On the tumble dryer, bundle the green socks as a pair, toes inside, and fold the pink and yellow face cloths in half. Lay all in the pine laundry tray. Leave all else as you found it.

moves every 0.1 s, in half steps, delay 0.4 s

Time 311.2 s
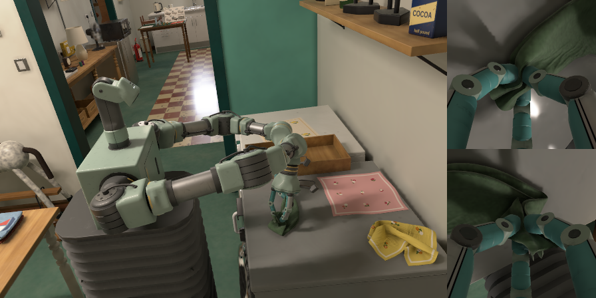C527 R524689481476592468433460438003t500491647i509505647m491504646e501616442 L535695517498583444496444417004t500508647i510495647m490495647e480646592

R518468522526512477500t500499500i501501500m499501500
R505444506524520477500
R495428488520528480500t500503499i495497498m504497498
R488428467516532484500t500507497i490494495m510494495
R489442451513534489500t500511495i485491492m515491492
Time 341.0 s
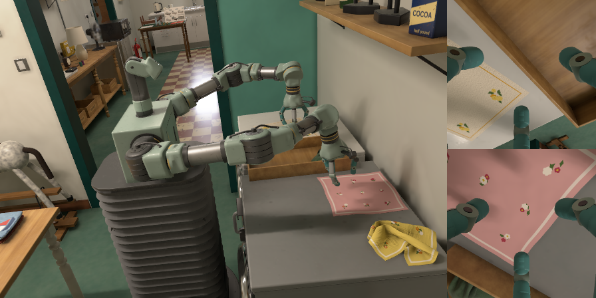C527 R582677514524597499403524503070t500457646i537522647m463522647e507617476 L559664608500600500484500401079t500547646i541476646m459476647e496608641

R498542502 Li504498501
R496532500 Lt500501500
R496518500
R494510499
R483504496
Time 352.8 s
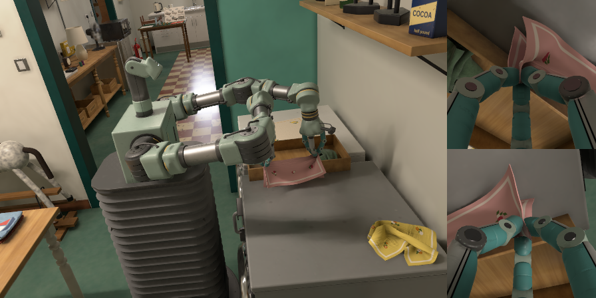C527 R518668538500600500439500579000t500494648i505505647m491507646e504611468 L567668546511599502461506408001t500507647i506494647m491495647e506612590

R499536581494502499500 L500536572492500505500
R500538576492500499500 L500538574490500505500i466522468
R499536570492500499500 L499536570488500505500
R499534564490500499500 L499534566488500505500
R499534562490500499500 L499532564490500505500
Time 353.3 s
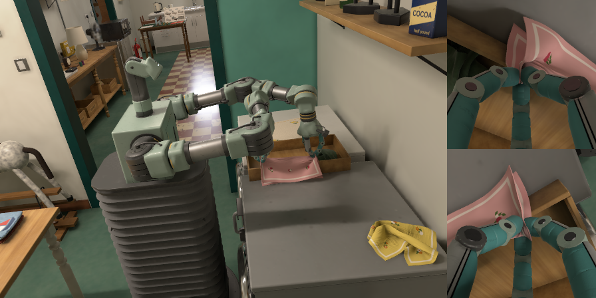C527 R516674556500600497454503589000t500494648i505505647m491507646e508615486 L567674555510599498446504416001t500507647i506494647m491495647e507615601

R498534561490500499500 L499532562490500505500
R498532561492500501500 L498532561490500505500
R498530557492500501500 L498530559490500503500
R500528554492500499500 L498528555492500503500
R499526550492500499500 L497526551492502503500
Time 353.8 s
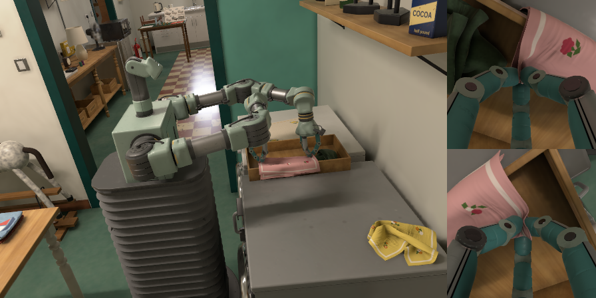C527 R516682571500599489454510588000t500494648i505505647m491507646e507619506 L567682571506599489446494416001t500507647i506494647m491495647e506621617

R499522546494500499500 L499524546492502503500
R498518538494500499500e475528563 L498520538494500503500
R499514530e477532549 L497516530496500502500e499522506
R498508516 L498506516
R496504504500500500500
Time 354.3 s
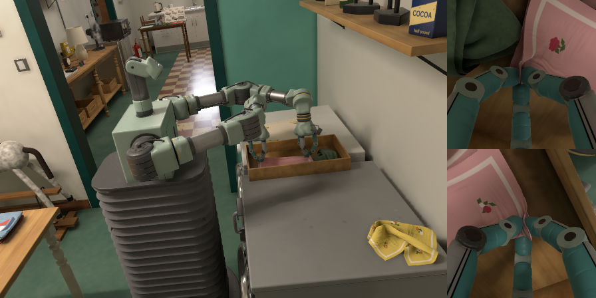C527 R516690584499598482454516587000t500494648i505505647m491507646e502622525 L567690584503598482446487417001t500507647i506494647m491495647e504627628

R498498498
hold
hold
hold
hold
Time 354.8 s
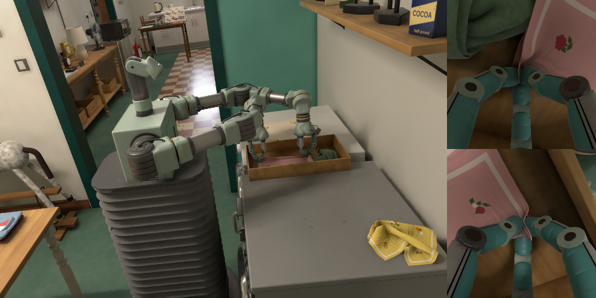C527 R516693590500598479454518587000t500494647i505505647m491507646e498627534 L567693589502598480446484418001t500507647i506494647m491495647e502630631

R497496494 L498496496
L495496494
R497496494
L496498496
hold
R498498496498500500500 L498498498498500500500
hold
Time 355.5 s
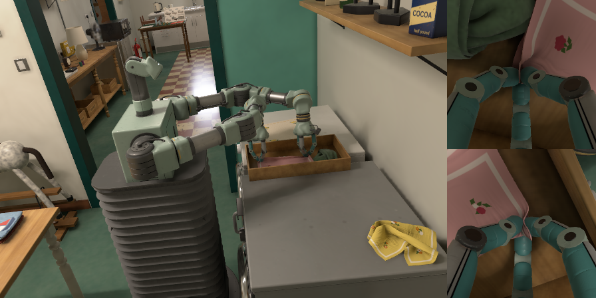C527 R517693590500598479454518587000t500494647i505505647m491507646e498627534 L567693589502598480446484417001t500507647i506494647m491495647e502630631

R498498498t500527481i471481472m530481474 Lt500474482i469520472m530518473
R496496502t500512490i485489486m517489487e497512508 L496496502t500488491i484512486m517510486
R497496508504500500500t500494497i504500497m499499498e497518506 L497496508504500500500t500506498i503501497m499500497e501506494
R498498514508500499500t500488499i511504500m493503500e497520506 L498496516508500499500t500512500i510496500m492496500e503496494
R498492520512500499500t500488500i512506501m491504501e498516502 L498490520512500501500t500512501i511495501m491495501
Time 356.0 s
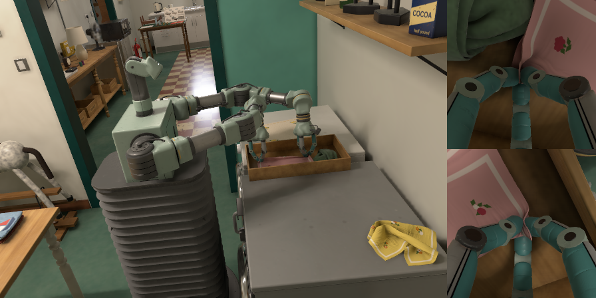C527 R517693589499598479454519587001t500494647i505505647m491507646e498627534 L567693589501598479446483418001t500507647i506494647m491495647e502631631

R499486524516500498500i511506502m492504502e500512502 L497484524516500502500t500509502i510495502m492495502
R498466520518500498500t500497501i504502501m497501501e507494489 L496466521518500502500t500503501i504498501m497498501
R497442508518500498500e514482476 L497442510518500500500t500499500
R498424498518500500500t500501500 L496424498516500500500
R497412494518500500500t500501500 L497410492516500500500i499501500
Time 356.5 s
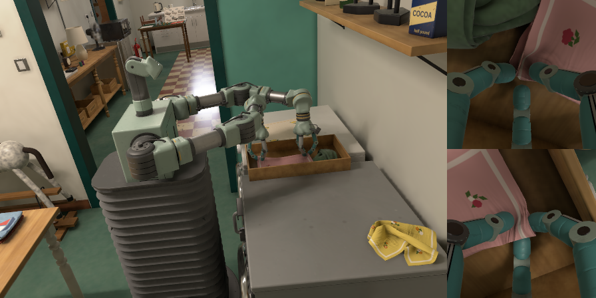C527 R517692593500599483454515587019t500481646i515509646m485509646e498629534 L568692592501599484446487417020t500519647i515491646m485491646e502629631

R501426472512492499500 L493426493514492502500
R505446435502480498500 L490454501508478501500
R512464404492470497500 L488476505504464502500
R514470388487464495500 L489486509500458500500
R518474383485462496500 L489488507500458500500
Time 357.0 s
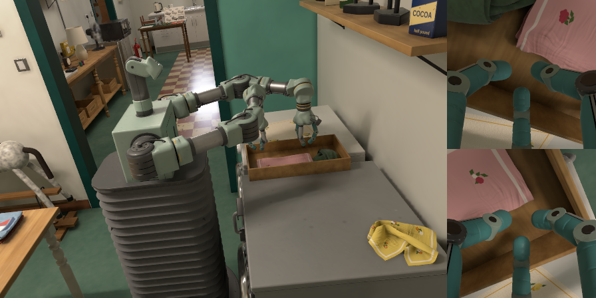C527 R517678595500600497453502588023t500481647i517510647m483510647e501625528 L568678594500600497446498416023t500519647i517490647m483490647e503619627

R519474379485462496500 L487488507500458500500
R523480379486466498500 L485488506500458500500
R530484380488470497500 L485488506500458500500
R535490390490470497500 L487488505500458500500
R536494402487468495500 L489488507500458500500
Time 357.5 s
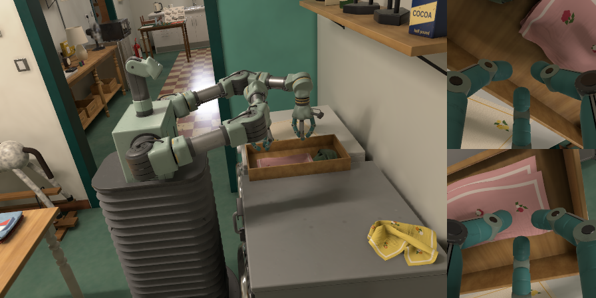C527 R521670573505600492433509574023t500481647i517510647m483510647e506616510 L566673596500600499472499404022t500519647i516491647m483490647e503615628

R539498409487464495500 L489488507500456500500
R544502407485464496500 L487488507500456500500
R550506402487464495500 L487488507500458500500
R555508396487466495500 L487488507500458500500
R557508393487466495500 L487488507500458500500
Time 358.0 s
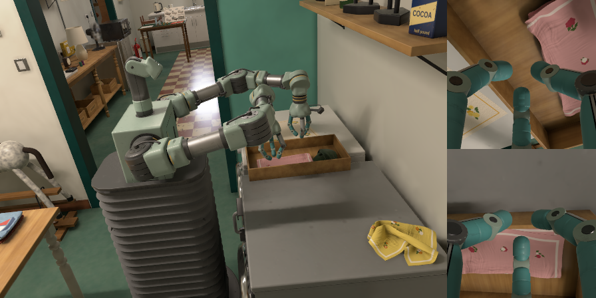C527 R529668548511598485417518553023t500481647i517510647m483510647e507609489 L563671597500600499505499400022t500519647i516491647m483490647e501614632

R559508393487466495500 L487488505500458500500
R559508393487466495500 L489488507502458500500
R559508393487466495500 L487488507502458500500
R559510393487466495500 L487486507500458500500
R559510393487466495500 L487486507500458500500e499512506
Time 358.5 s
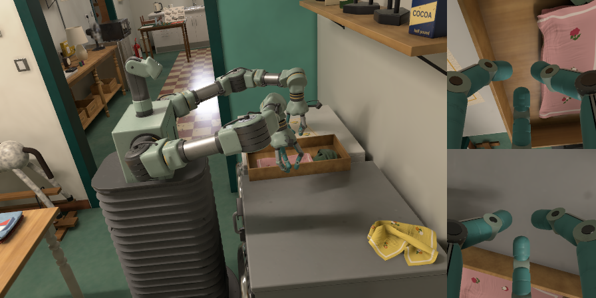C527 R542670525520596479407525526023t500481647i517510647m483510647e505605474 L561669599500600499538499408022t500519647i516491647m483490647e500613635

R559510393489466495500 L489488507500458500500e498508504
R559508393489466495500 L487490507500458500500e500508504
R557510393487464495500 L487490507500458500500
R557508393487464493500 L487488507500458500500
R557508393487466493500 L487488509500458500500
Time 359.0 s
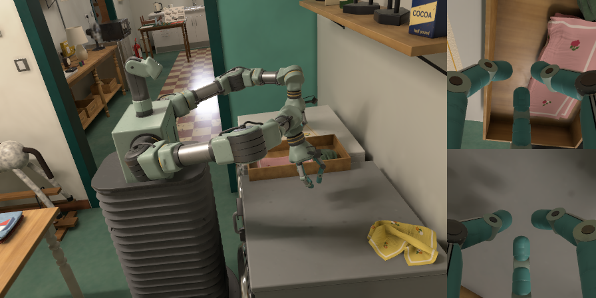C527 R557673501529593477404529497023t500481647i517510647m483510647e500606458 L559667601501600500567500426022t500519647i516491647m483490647e498613638

R557508393487466493500 L487488509500458500500
R559510393487466495500 L487488509500458500500
R559510393487466495500 L489488509500458500500
R559508393487466495500 L489488507500458500500
R557508395489466495500 L487488507500458500500
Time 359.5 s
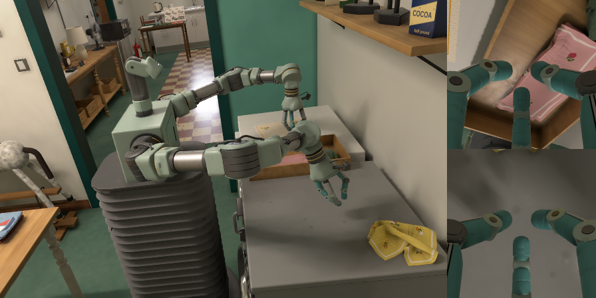C527 R571675476539590478410531469023t500481647i517510647m483510647e495609446 L557665603501600500588499452022t500519647i516491647m483490647e497614641

R554508400489468493500 L487488507500458500500
R547506411489470495500 L487488509500458500500
R540504425489474495500 L489490509500460500500
R534502438492480497500 L489490509500464500500
R522502459494486497500 L491492507500470500500
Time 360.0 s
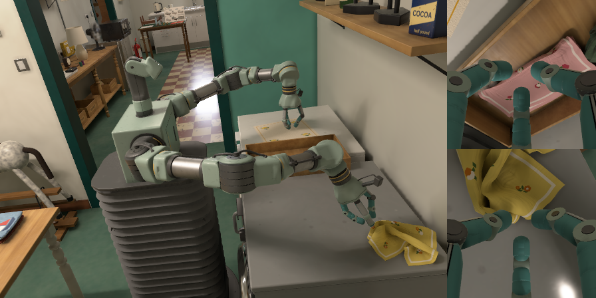C527 R586678452547586481423529443023t500481647i517510647m483510647e492616439 L554662605501600500599499484022t500519647i516491647m483490647e496614644

R510498479 L491492507500474500500
R499498494 L492494505500482500500
hold
hold
hold
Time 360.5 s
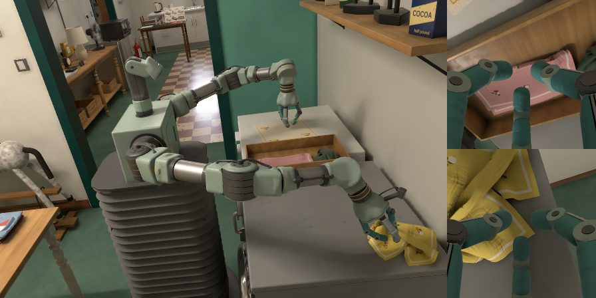C527 R595680437552584484434527430023t500481647i517510647m483510647e493622440 L553661607501600500599499512022t500519647i516491647m483490647e494614646

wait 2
R496496504
R497496506 L498498502
hold
R496496504
hold
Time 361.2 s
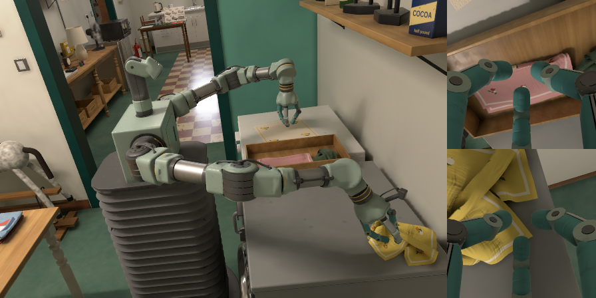C527 R595680437552584484435527429023t500481647i517510647m483510647e493622440 L552660607501600500598499518022t500519647i516491647m483490647e494614646

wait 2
R494512505502498504500t500505500i495497500m504498500
R495530507503498506500
R495544509503498506500t500505500i495497500m504498500
R495546509t500505500i495497500m504497500
R493544507t500505500i495497500m504497500
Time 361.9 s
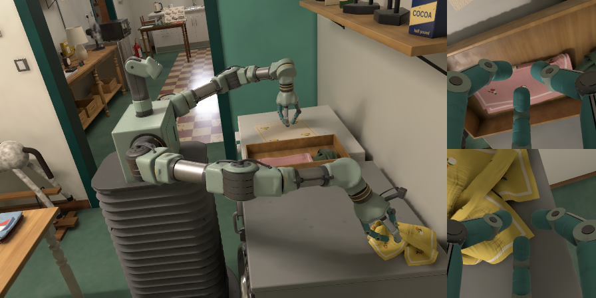C527 R595680438552584484435527429023t500481647i517510647m483510647e493622440 L552660607501600500598499518022t500519647i516491647m483490647e494614646

R492540505t500505500i495497500m504497500
R494536503t500505500i495497500m505498500
R496530502t500505500i495497500m505498500
R496522502t500505500i496498499m505498500
R496514502t500503498i496497497m503498498
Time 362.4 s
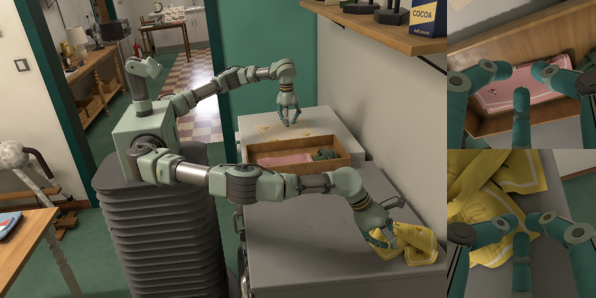C527 R595689439550586486435526429008t500489647i510506647m489506647e495627442 L552660607500600500598499518022t500519647i516491647m483490647e494614646

R496506502t500506497i492495495m506496496
R492504503t500515491i480488487m517490488
R487502509t500525484i470482475m528484477
R478502518t500529479i465479466m533481469
R469500529i465480466
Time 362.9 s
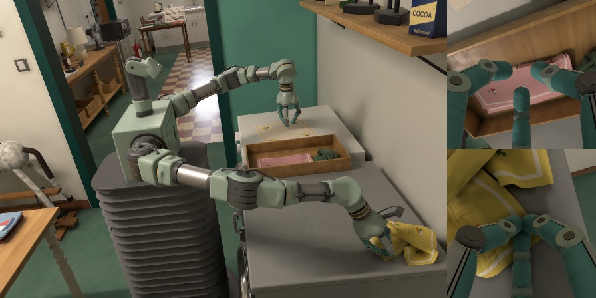C527 R595696439550586486435526429000t500493648i507504648m493504647e495631443 L552660607501600500598499518022t500519647i516491647m483490647e494614646

R460500538 L496498500
R449498550
R440498561
R431498570
R427500574
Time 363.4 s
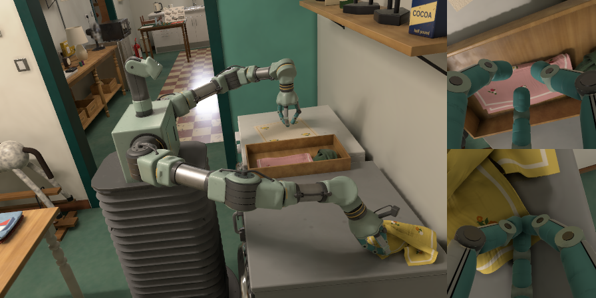C527 R592697442550585486435526429000t500494647i505503647m496503646e493630440 L552660607501600500598499518022t500519647i516491647m483490647e494614646

R424498578
R424498578
R424500578
R426500578
R424500578
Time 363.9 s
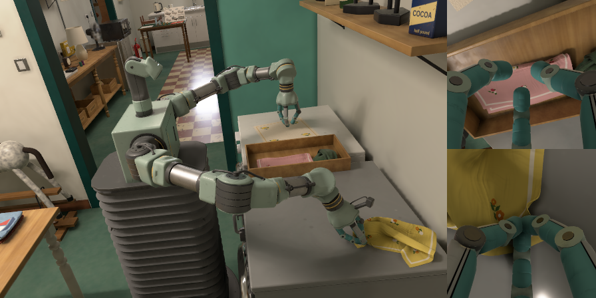C527 R579697455550585486435526429000t500495646i505503647m496503646e488626433 L552660607501600500598499518022t500519647i516491647m483490647e494614646

R424498578
R424498578
R424500578
R426500578
R426500578 L496498498
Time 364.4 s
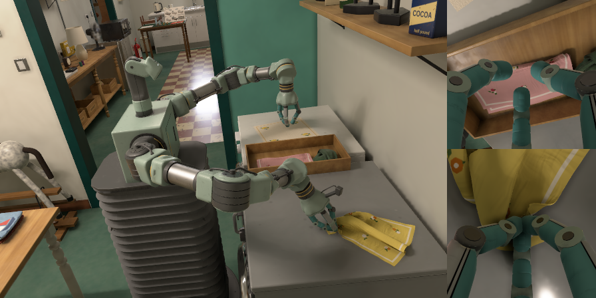C527 R562697473550585486435527429000t500495646i505503647m496503646e487623431 L552660607501600500598499518022t500519647i516491647m483490647e494614646

R424498578 L487500493500496500500
R424498578 L478500486500494500500
R424500578 L470502481500492500500
R426500578 L465502476500492500500
R426500576 L463504474498492500500
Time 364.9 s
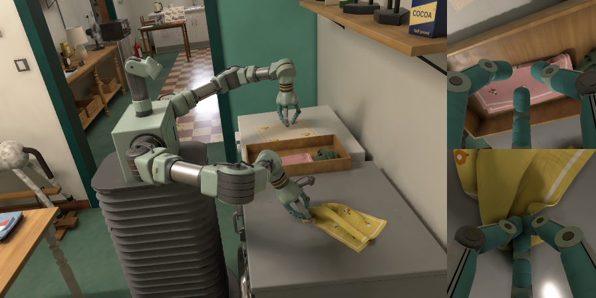C527 R545697490550585486435527429000t500495646i505503647m496503646e491622437 L552660607501600500598499518022t500519647i516491647m483490647e494614646

R426500576e541492582 L463504474498492500500
R429498572e537494585 L463504474500492500500
R433498567 L463504474500492502500
R444500558e526498578 L463506474500492502500
R453500549e520486576 L465504474500492500500
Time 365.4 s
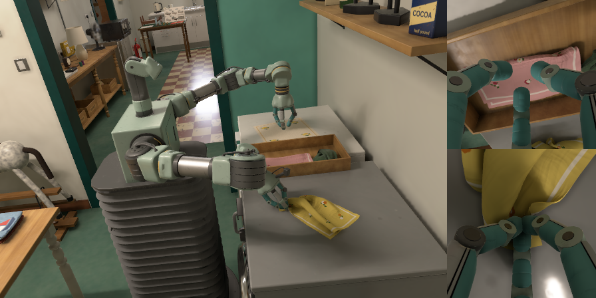C527 R528697507550585486435527429000t500495646i505503647m496503646e499621450 L546661603501600500597499524022t500519647i516491647m483490647e493616648

R464500536 L463504474500492500500
R471496527500500502500 L463504474500492500500
R481480514500500504500 L463504474500492500500
R492460503503500508500 L465504474498492500500
R500442496503500510500 L465502474498494500500
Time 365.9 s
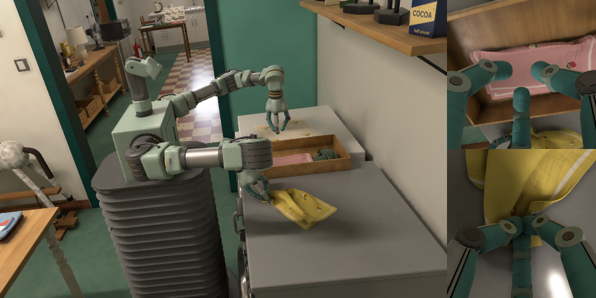C527 R514697522550585486435527429000t500495646i505503647m496503646e506619470 L538663597500600500595500530022t500519647i516491647m483490647e493618649

R499436494505500512500 L467504475500494500500
R499438494503500512500 L472502479500494500500
R500450496503500510500 L478500482
R500468498i466480467 L485500490
L491498495500498502500
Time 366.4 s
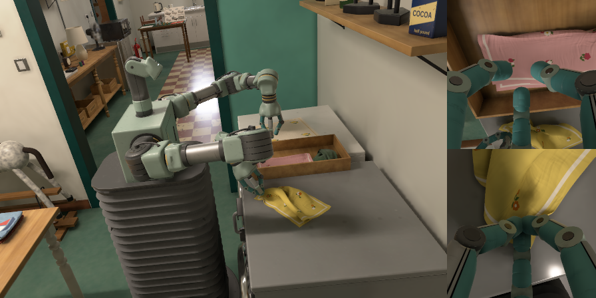C527 R510691525546588487434524429000t500495646i505503647m495503646e506614472 L531665591500600500593500536022t500519647i516491647m483490647e493621649

Rt500523485i471484475m526485478 L496498498e504512496
R498496498500500500500t500517489i478488483m519489485 Le504510496
Rt500510494i486493490m512494492
R498498498t500503498i494497497m503498498
Rt500502498i495498497m502498498
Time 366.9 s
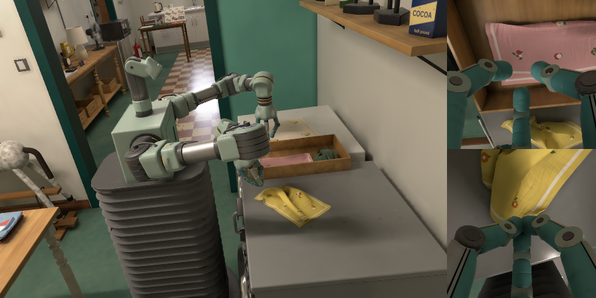C527 R510682525541591488432522430000t500495646i505503647m495503646e504608467 L526665588500600500592500538022t500519647i516491647m483490647e494622648

hold
R498498498
R500500496i495497497
L498496496
hold
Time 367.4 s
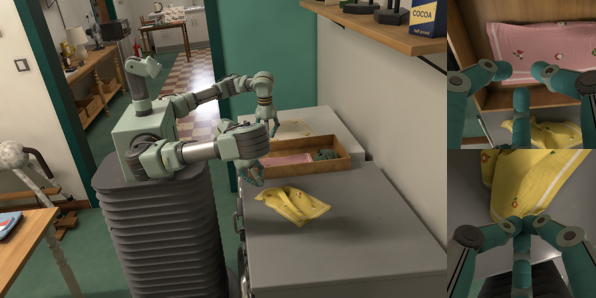C527 R510682525541591488432521429000t500493647i506504647m493504646e504608467 L526665588500600500592501539022t500519647i516491647m483490647e494623648

hold
L498498500
hold
R499496494502506502500t500502499i497499498m502499499 L497498492t500507500i506496500m494497500
R504496485502516504500t500492500i505504499m494504500 L491500477500496498500t500516500i514492500m487492500
R509496475505526508500t500482500i516510500m485509501 L488500461500492498500t500520500i518490500m483490500
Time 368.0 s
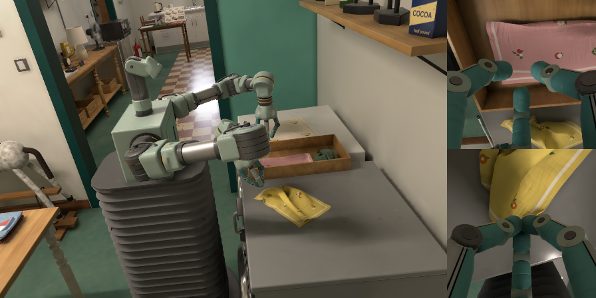C527 R511682524541591488432521429000t500493646i506504647m493504646e504608467 L527665588500600500592501539022t500519647i516491647m483490647e494623648

R513496468507534511500t500481500i519512500m481511501 L485502449500490500500i514492500
R512496464507540511500t500485500i515509501m486508501 L484502443500488500500
R514496464507542511500i508504500 L484502441500488500500
R514494464507542511500t500497500 L484502443500488500500t500501500
R514494464507542511500 L482502444500488500500
R514494464507540511500 L482502444500488500500
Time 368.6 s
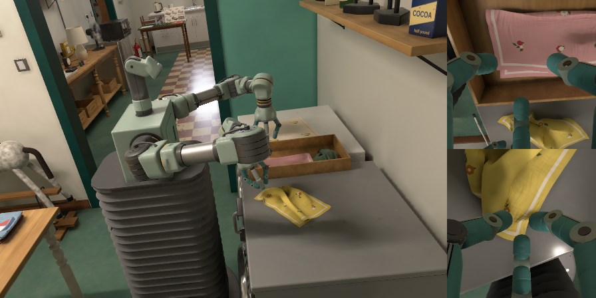C527 R512682521535593486422520440026t500478647i517511647m482511647e503610462 L525666582500600500591500542058t500538647i532482647m468482647e496624644

R514496464507540511500t500501500i500499500 L482502444500488500500
R514496464507540511500m501499500 L484502443500488500500
R514494464507542511500i499499500 L484502443500488500500
R514494464507542511500t500501500 L482502446500488500500
R514494464509542511500 L482502446500488498500
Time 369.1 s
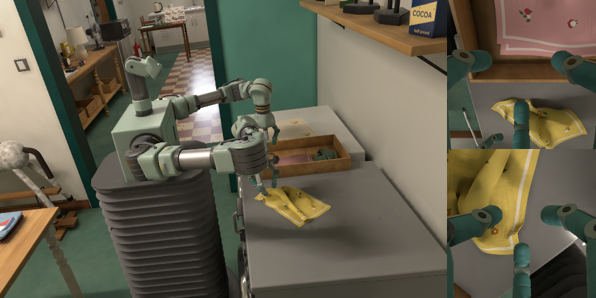C527 R516681513521596482406514470043t500471647i525515647m475515647e500613454 L522667569500600500586500551064t500540647i535480647m465480647e501626634

R515496466507540511500 L482504448500488498500e511500455
R513498468507540513500 L485504451500488500500
R513496470507540511500 L485506455500488500500
R513498474507542511500 L486508459500488500500
R517498470507536509500 L481514452500490500500
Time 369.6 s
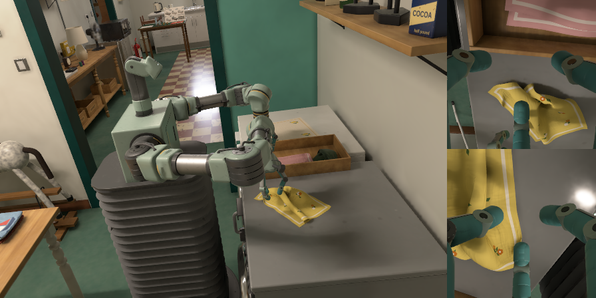C527 R519681504506598484400506503040t500472646i525514647m476514647e497616447 L519668556500600500581500559064t500540647i535480647m465480647e505628622

R524500461505526508500 L473524434
R531504452502516504500 L465538417498496500500e506522423
R537508450 L462548411
R536508456 L463552421
R531502467 L467544435
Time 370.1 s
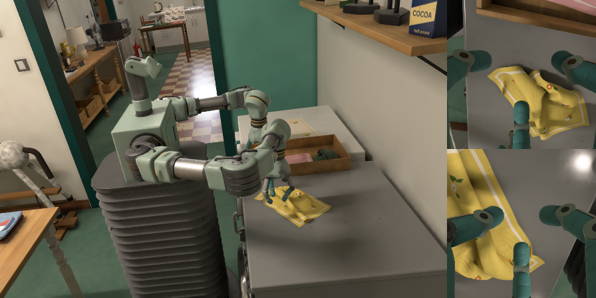C527 R522681497492599490406495534040t500472646i524514647m476514647e494619441 L516670545500600501575499566064t500540647i535480647m465480647e507629612

R522504478 L475536456
L486520477
L493506495
hold
hold
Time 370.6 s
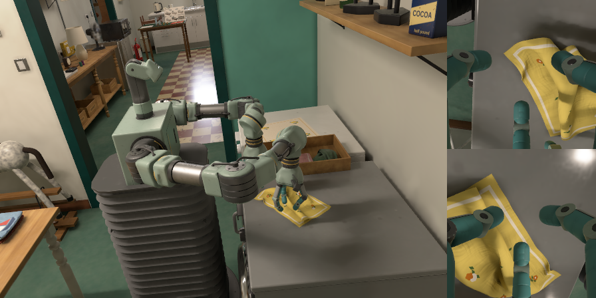C527 R530682487489599492409493541040t500472646i524514647m476514647e492621438 L509681527500600500574500568064t500540647i535480647m465480647e508635596

hold
hold
R498496504 L498496504
L499496506
hold
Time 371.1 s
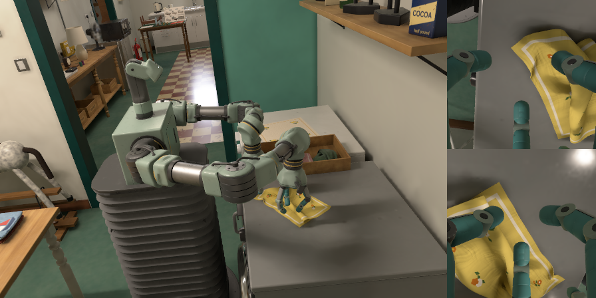C527 R532683486489599492409493541040t500472646i524514647m476514647e492621438 L507683524500600500574500568064t500540647i535480647m465480647e507638593

hold
R496496502
hold
R496498502t500497500i502502500m497502500
R488508503t500488500i510506500m490506500
R478522502t500488500i510506500m490506500
R468536503
R464542504500500502500
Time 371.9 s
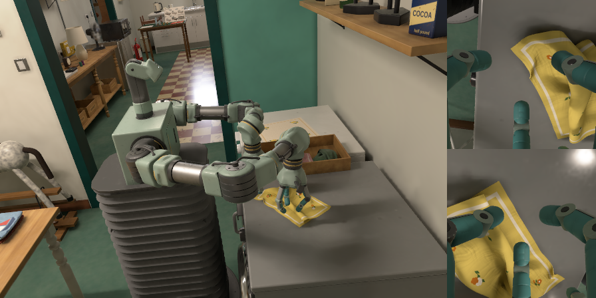C527 R532683486489599492409493541040t500472646i524514647m476514647e492621438 L507683524500600500574500568064t500540647i535480647m465480647e508637593

R475542507
R489536509
R501528510 L498498502
R505520510
R507514507
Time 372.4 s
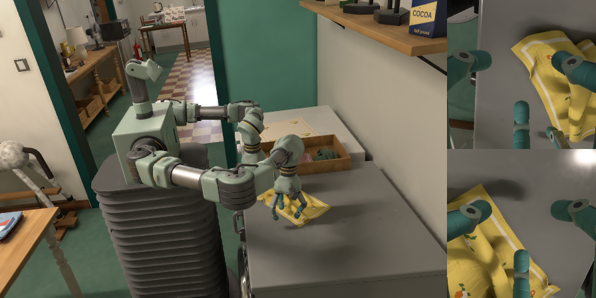C527 R527690486489599492409493541064t500460647i534520647m466520647e491625436 L507683524500600500574500568064t500540647i535480647m465480647e508637593

R503508506
R496504500500504498500m499500500
R485504496500510500500
R477504488500516500500m497499500
R468502485498522500500t500499500m498500500
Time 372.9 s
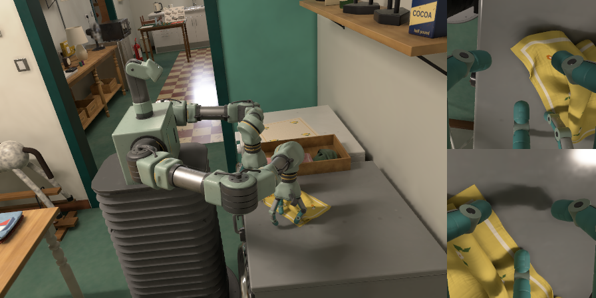C527 R527696488488599492409492541063t500460646i535520647m466521647e491629437 L507683524500600500574500568064t500540647i535480647m465480647e508637593

R458502480498528500500
R452502481498532502500
R446502480498536502500m499501501
R444502484498536502500
R448502487498532502500
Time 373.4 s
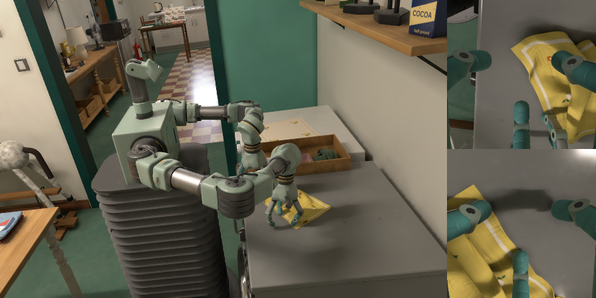C527 R524696486489599494414493550064t500460646i535520647m465519646e489630434 L507683524500600500574500568064t500540647i535480647m465480647e508638593

R455502491498528502500t500500501m500502502
R463502492498522502500
R469500495498518502500m501502501
R479482494498512502500
R489458495498504502500
